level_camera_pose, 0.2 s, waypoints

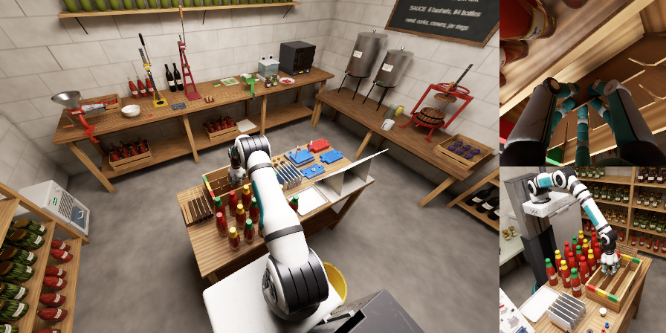R -81 902 744, -3 100 3, -47 -4 88, 24, tips 0 -21 146, 21 -5 146, 12 16 146, -11 16 146, -22 -4 147. Base. Camera 1010, 0 72 70, 100 0 0
R480726436497600503453496588024t500500500i500500500m500500500r500500500l500500500 B500500500

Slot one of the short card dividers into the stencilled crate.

R480724436497600503453496588025t500501500i499499500l501499500
